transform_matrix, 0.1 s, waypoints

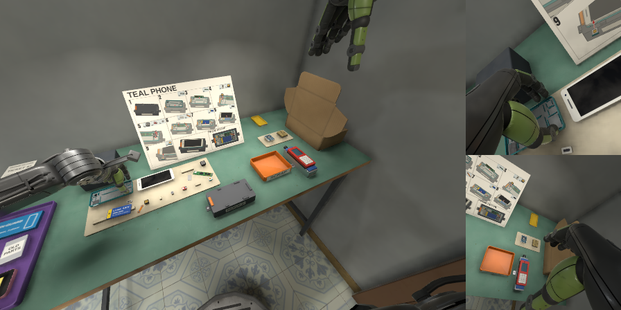R 421 -255 419, 0 0 -100, 100 0 0, 96, tips 15 -12 123, 21 106 124, 4 106 125, -13 107 122, -28 104 102. L 506 291 36, 1 0 -100, -95 -30 -1, 47, tips 16 -20 124, 23 -82 126, 6 -82 125, -10 -40 64, -21 -40 58. Base. Head -10 42. Camera 104 -13 487, 73 -12 -67, -17 -99 0
right matrix: 0.000 1.000 -0.003 0.421 1.000 0.000 0.001 -0.255 0.001 -0.003 -1.000 0.419; gripper: 0.096; thumb: 0.015 -0.012 0.123; index: 0.021 0.106 0.124; middle: 0.004 0.106 0.125; ring: -0.013 0.107 0.122; little: -0.028 0.104 0.102
left matrix: 0.304 -0.953 0.010 0.506 -0.953 -0.304 0.000 0.291 0.003 -0.009 -1.000 0.036; gripper: 0.047; thumb: 0.016 -0.020 0.124; index: 0.023 -0.082 0.126; middle: 0.006 -0.082 0.125; ring: -0.010 -0.040 0.064; little: -0.021 -0.040 0.058
base: 0.000 0.000 0.000
head: -0.166 0.736

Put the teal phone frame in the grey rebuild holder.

right matrix: 0.000 1.000 -0.001 0.420 1.000 0.000 0.002 -0.254 0.002 -0.001 -1.000 0.420
left matrix: 0.305 -0.952 0.011 0.506 -0.952 -0.305 -0.001 0.291 0.004 -0.010 -1.000 0.034; gripper: 0.064; thumb: 0.015 -0.006 0.125; index: 0.024 -0.088 0.126; middle: 0.006 -0.088 0.125; ring: -0.010 -0.040 0.066; little: -0.022 -0.039 0.060
